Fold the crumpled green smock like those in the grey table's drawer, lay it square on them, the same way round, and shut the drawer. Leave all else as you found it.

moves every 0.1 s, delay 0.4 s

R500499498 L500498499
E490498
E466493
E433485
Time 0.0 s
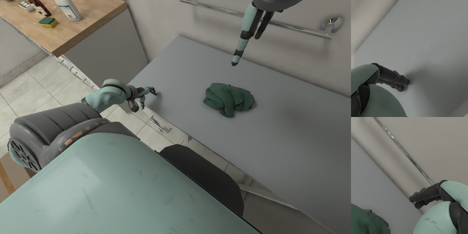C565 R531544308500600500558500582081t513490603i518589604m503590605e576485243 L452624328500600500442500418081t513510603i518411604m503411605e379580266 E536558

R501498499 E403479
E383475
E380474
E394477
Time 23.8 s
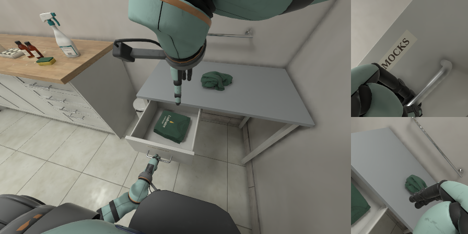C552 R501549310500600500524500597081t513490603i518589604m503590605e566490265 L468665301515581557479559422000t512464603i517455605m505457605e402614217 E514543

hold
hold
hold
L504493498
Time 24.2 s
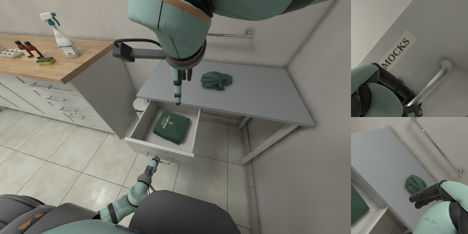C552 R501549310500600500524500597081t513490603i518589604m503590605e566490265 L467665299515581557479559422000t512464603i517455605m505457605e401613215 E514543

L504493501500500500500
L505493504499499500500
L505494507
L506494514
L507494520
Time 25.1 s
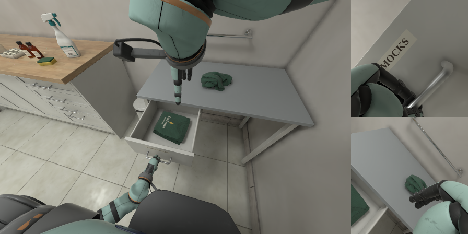C551 R501549310500600500524500597081t513490603i518589604m503590605e566490266 L468665303514582556480558421000t512467604i517460603m504461603e403614218 E514543

L507495522501499500500
L507495523
L507495523501500499500
L507495523
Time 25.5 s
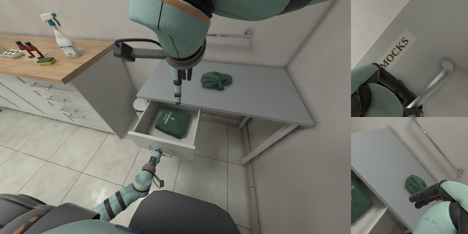C551 R501549310500600500524500597081t513490603i518589604m503590605e566490266 L470665312514582556480557420000t512467604i517460603m505461603e406618224 E514543

L506495522501500500500
L506495522
L507495523501500500500
L507496523
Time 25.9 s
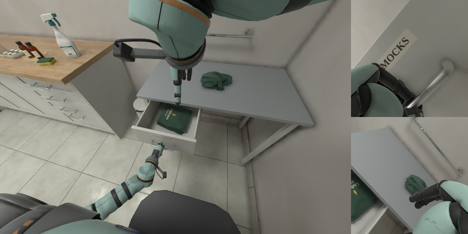C551 R501549310500600500524500597081t513490603i518589604m503590605e565490266 L473665321514581557481558421000t512467604i517460603m505461603e409620231 E514543

L506496523501500500500
L506496523
L506495523501500500500
L506495523
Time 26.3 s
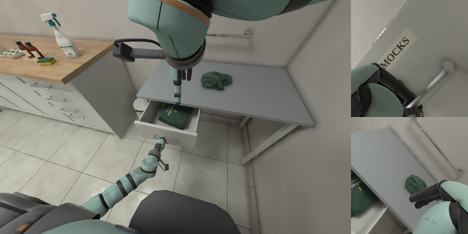C551 R500549310500600500524500597081t513490603i518589604m503590605e565490266 L475665330514581557481559421000t512467604i517461603m505461603e413622238 E514543

L506496523501499499500
L506496523
L506496523501500500500
L506495523
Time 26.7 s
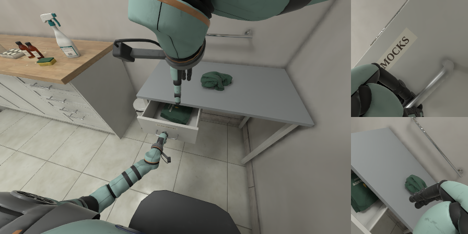C551 R500549310500600500524500597081t513490603i518589604m503590605e565490266 L477665339514580558481560422000t512467604i517461603m505462603e416623246 E514543

L506495523501500500500
L506496523
L506496523
L506496523501500500500
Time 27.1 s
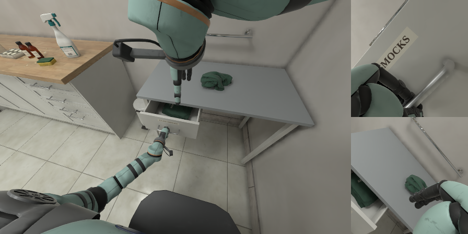C551 R500549310500600500524500597081t513490603i518589604m503590605e565490266 L480666349514579559482561423000t512466604i517461603m505462603e421623253 E514543

L506496523
L505496523
L504496520
L504496515
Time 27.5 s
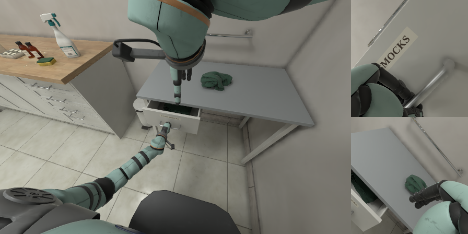C551 R500549310500600500524500597081t513490603i518589604m503590605e565490266 L482666358514579560482562423000t512466604i517461603m505462603e426623260 E514543

L503496513t504475488i500510495m499503498
L503496512t502484493i500504498m499500500
L502496509t501492497i501499500m499497501
Lt501499499i502495502m499495502
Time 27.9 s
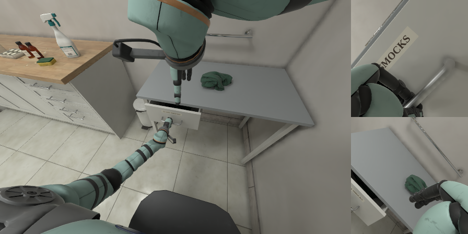C552 R500549310500600500524500597081t513490603i518589604m503590605e565490266 L484666367514578560482562424000t512466604i517461603m505461603e431621267 E514543

hold
Lt501491496i500501499m500501500
Lt502479491i499510495m501505497
L501497502t503473487i499514492m501508496
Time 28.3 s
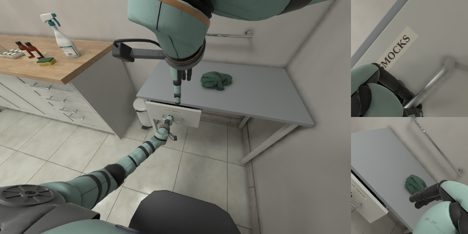C552 R500549310500600500524500597081t513490603i518589604m503590605e565490266 L485666371514578561482562424000t512467604i517460603m504460603e433620271 E514543

L501496504t503475488i499512494
L502495506t502482492i500508496m500502499
L500498499t501489496i501502499m500499501
L499497497t500497499i501497501m500496502
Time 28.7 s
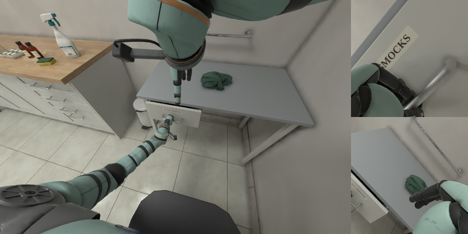C552 R500549310500600500524500597081t513490603i518589604m503590605e565490265 L485666371514578560482562424000t513466603i518458603m503459604e434619271 E514543

L500496498t500501500i500495502m500496502
hold
Li500499501
Lt500499500
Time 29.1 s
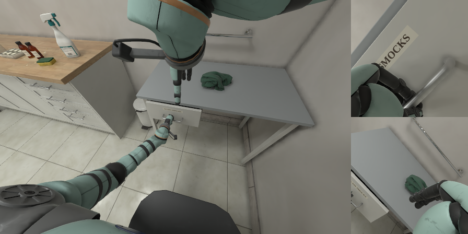C552 R500549310500600500524500597081t513490603i518589604m503590605e565490265 L485666371514578561483562424000t512465603i518459603m504461603e434619271 E514543

Lt500495499i500503499m500501500
L500497501t502485494i499510495m500505497
L501496502t503476488i498516492m501508496
L502496503t503476488m501507496
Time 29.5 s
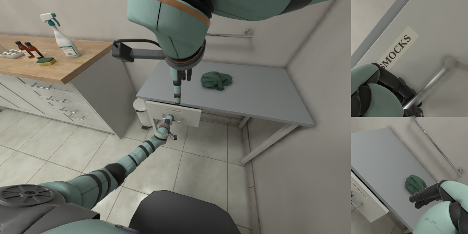C552 R500549310500600500524500597081t513490603i518589604m503590605e565490265 L485666371514578561482562424000t512467603i518454605m504457605e434619271 E514543

L502496504i499511494
L502496505
L502496506t503478489i499509495m499503498
L502496506t502485493i503504498m499501499
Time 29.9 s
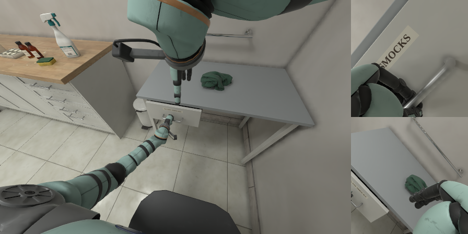C552 R500549310500600500524500597081t513490603i518589604m503590605e565490265 L485666372514578560482562424000t512465603i518460603m504461603e434619271 E514543

L502496506t501494497i502498501m499498501
L502496505t501490495i499500500m499499500
L502496505t503480490i498507496m500503498
L502496505t503477488i498510494m500505497
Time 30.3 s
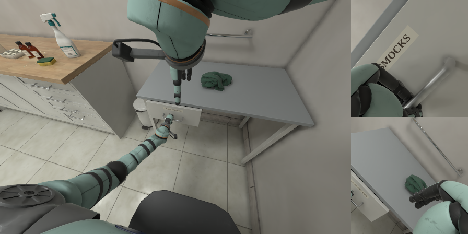C551 R500549310500600500524500597081t513490603i518589604m503590605e565490266 L485666373514578561482562424000t512466603i518460603m504461603e435619273 E514543

L502496506i499509495
L502495506i499507496
L502495505t503480489i498505497
L502495505i497503498
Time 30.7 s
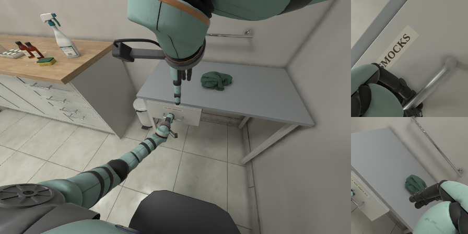C552 R500549310500600500524500597081t513490603i518589604m503590605e565490266 L486666375514578561482562424000t512466602i519460602m503461603e436618275 E514543

L502494505
L502494506t502481490i497504498
L502494506i498505497m501502499
hold
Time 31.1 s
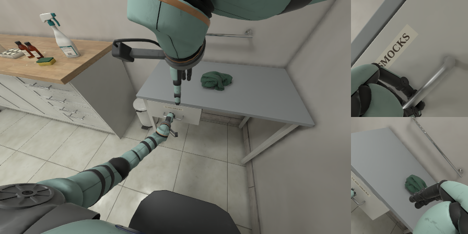C552 R500549310500600500524500597081t513490603i518589604m503590605e565490265 L486666376514578560482562424000t512464601i521462601m503462602e437617276 E514543

Li499505497
Lt502481489
Li499503498
Lt501484491
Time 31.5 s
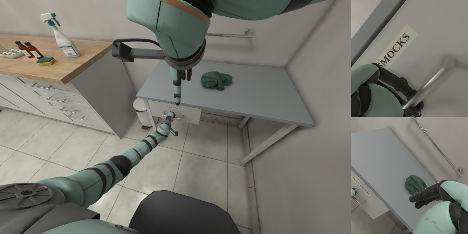C552 R500549310500600500524500597081t513490603i518589604m503590605e565490265 L487666378514578561482562424000t512465601i520461602m503462602e438616278 E514543

L501494501501500500500t501488493i499498500m500498500
L500492499t499506500i500486504m499488502
L500492497501501500500t499520503i500475506m499478504
L500492496501501500500t499520502i500476504m500483502
L500495494501500500500t501517502m500486501
L500496495501500500500t501508501i498494499m500489500
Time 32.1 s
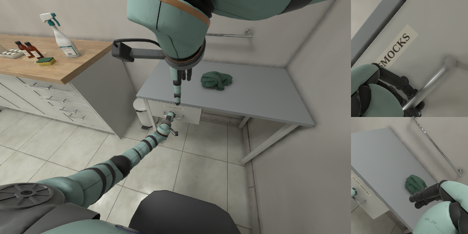C552 R500549310500600500524500597081t513490603i518589604m503590605e565490265 L487666378514578561483563424000t512465601i521461601m503461602e438616278 E514543

L500497497t501501501m501491501
L501498499500501500500i498500499m501494500
Li499501500
Lt500498500
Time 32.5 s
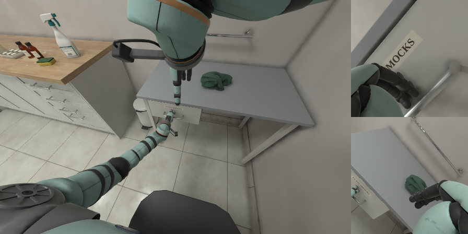C551 R500549310500600500524500597081t513490603i518589604m503590605e565490265 L487664377515577563482564425032t511485603i521438606m503443605e437617276 E514543

hold
Lm501496501
L501497499
L500493495t501499500i499501500
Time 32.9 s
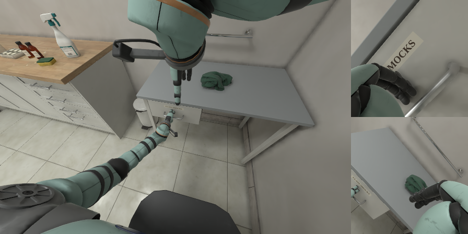C552 R500549310500600500524500597081t513490603i518589604m503590605e565490265 L487664376515576563482565426037t512486604i519436605m503438605e436617276 E514543

L499488491
L498485488m499500500
L497485487m499503500
L497485487
L498484487
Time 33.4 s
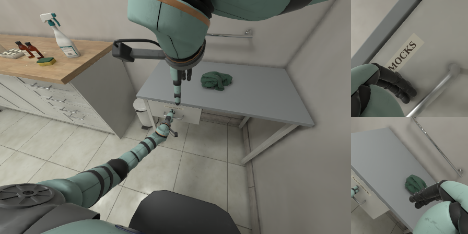C552 R500549310500600500524500597081t513490603i518589604m503590605e565490265 L486663376515576563482564426037t512485604i518437606m504435605e435618274 E514543

L498485487
L498485487
L492480487498500500500e479497497
L484476485496500501500e470493499
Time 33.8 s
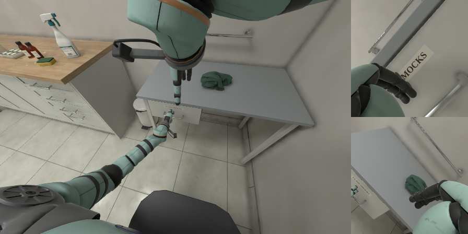C552 R500549310500600500524500597081t513490603i518589604m503590605e565490265 L485657370515577562482564426035t513485604i518437606m503436605e430620269 E514543

L481474484495500501500e468490499
L481474484495500501500
L482473484495500502500
L482473484494500502500
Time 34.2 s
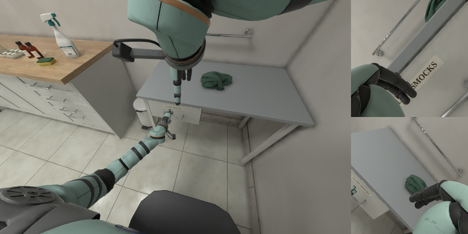C552 R500549310500600500524500597081t513490603i518589604m503590605e565490265 L483650365515577561482563425035t513484604i518437606m503437605e422620266 E514543

L481473484494500501500
L481474484495500501500
L479473487495502502500e472480503
L476473491495504502500e467472507
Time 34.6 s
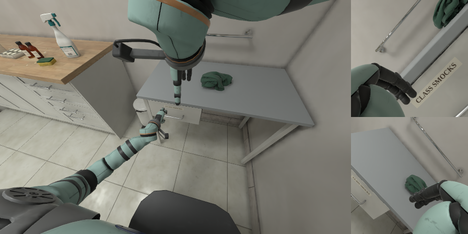C551 R500549310500600500524500597081t513490603i518589604m503590605e565490266 L475639358513582555480557420035t513484604i518437606m503437605e409615265 E514543

L476473492495505502500e466467507
L475473493495505502500
L475473492495506501500
L476473492494506502500
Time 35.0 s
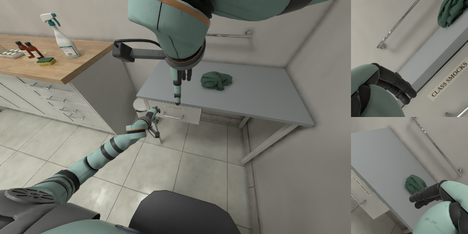C552 R500549310500600500524500597081t513490603i518589604m503590605e565490266 L466628351512587547478549416035t513484604i518437606m503437605e397608264 E514543

L476472492494505502500
L476473492495505502500
L485482494497504501500
L495492497
